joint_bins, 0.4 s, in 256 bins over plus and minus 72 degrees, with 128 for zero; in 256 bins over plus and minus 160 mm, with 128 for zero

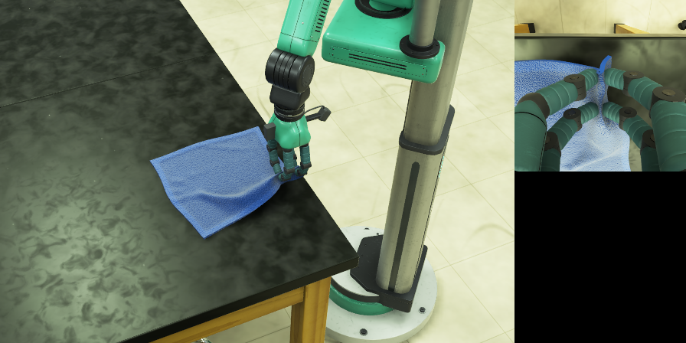R joints -82 46 99 3 34 -57, 122 510 965, -2 3 -100, -73 68 3, 2, tips 18 -8 147, 18 10 146, -18 8 147, -18 -9 147. Torso joints 906. Camera -224 1581 2038, 26 -67 -69, -93 -36 0

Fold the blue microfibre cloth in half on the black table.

145 113 147 153 121 89 0 128 128 128 128 128 128 128 128 128 128 128 128 128
